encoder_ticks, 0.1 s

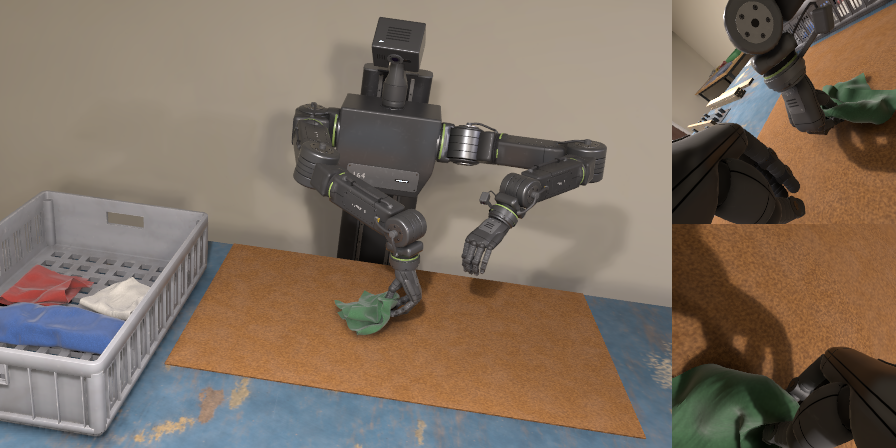R joints 90 -6 -101 50 101 -75 -36, 554 65 27, 1 -50 -87, 0 87 -50, 0, tips 12 29 105, 18 42 105, 1 42 106, -10 38 102, -24 40 92. L joints 113 71 -113 118 91 -43 7, 499 227 128, 8 -7 -99, -77 63 -11, 5, tips 13 -30 105, 17 -47 106, 3 -48 105, -10 -48 103, -23 -50 92. Torso joints 619. Base. Camera 1864 26 807, -91 -7 -41, -12 99 10
3073,1983,895,2614,3199,1191,1634,0,12,29,105,18,42,105,1,42,106,-10,38,102,-24,40,92,3330,2861,768,3387,3082,1559,2131,5,13,-30,105,17,-47,106,3,-48,105,-10,-48,103,-23,-50,92,619,0,0,2048

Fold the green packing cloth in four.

3074,1977,897,2607,3200,1188,1633,0,14,43,99,17,39,103,3,43,104,-11,46,103,-26,48,93,3330,2862,768,3387,3082,1559,2131,5,12,-30,105,17,-47,106,3,-48,105,-10,-48,103,-23,-50,92,619,0,0,2048
